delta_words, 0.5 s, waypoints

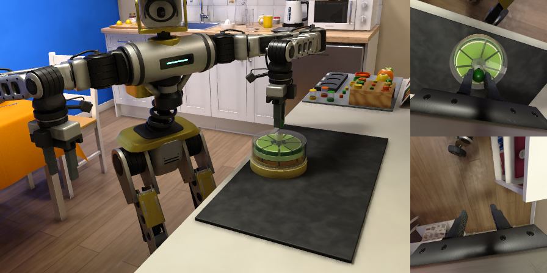R -342 414 812, 0 100 0, 88 0 -47, 53. L 199 433 1115, 0 100 0, 44 0 90, 25. Base. Camera 1411, -2 39 92, 100 5 0

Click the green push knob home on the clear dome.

R right 0 L down 4 tipaway 0 close 24 B500500500
